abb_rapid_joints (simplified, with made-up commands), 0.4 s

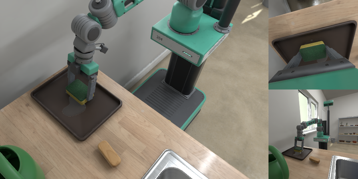R joints 9 9 66 35 -4 55 -5, 668 -81 30, 26 0 -97, 0 100 0, 94. Torso joints 542. Camera 971 395 748, -49 -36 -79, -64 76 6
MoveAbsJ [9.2,9.5,66.0,35.1,-4.1,54.5,-5.4], v10, fine, tool0;
g_MoveTo 94.3;
Set_torso [541.5];

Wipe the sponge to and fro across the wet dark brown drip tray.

MoveAbsJ [1.9,11.6,64.1,34.6,-1.0,54.6,-0.9], v200, fine, tool0;
g_MoveTo 94.2;
